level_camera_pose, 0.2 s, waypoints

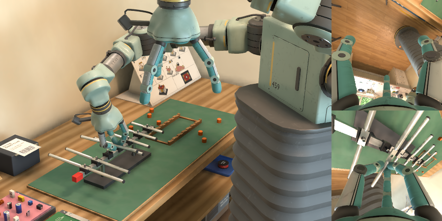R -145 769 1507, 21 92 33, 50 -39 77, 7, tips 0 -15 147, 7 6 148, -7 6 147. L 17 372 973, 0 100 0, -38 0 92, 142, tips 0 82 147, 71 -41 147, -71 -41 147. Base. Camera 906, 0 40 92, 100 -1 0
R464692627521592533550461577007t500500500i500500500m500500500 L504593493500600500462500592142t500500500i500500500m500500500 B500500500

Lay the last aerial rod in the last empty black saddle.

R464693626521592533550461577000t500511495i499494498m503493497 B501500500
